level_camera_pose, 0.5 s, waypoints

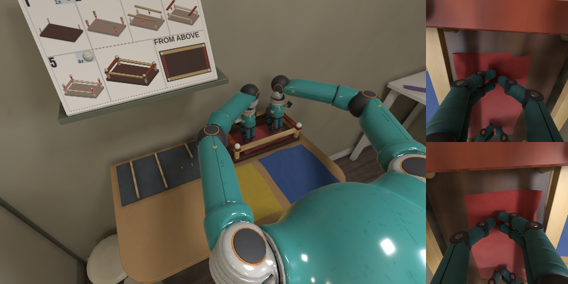R 263 673 787, 2 100 0, 41 0 -91, 3, tips 0 -11 146, 12 9 146, -12 9 146. L 129 673 725, 1 100 1, -41 -1 91, 3, tips 0 10 146, 12 -10 147, -12 -10 147. Base. Camera 719, -2 69 72, 100 3 0
R566668447502600500541500409003t500500500i500500500m500500500 L532668431501600501459499591003t500500500i500500500m500500500 B500500500

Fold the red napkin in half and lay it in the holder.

R566668448502600500541499409027t500488499i500513500m500513500 L531668432500600500459500591027t500513499i500488500m500488500
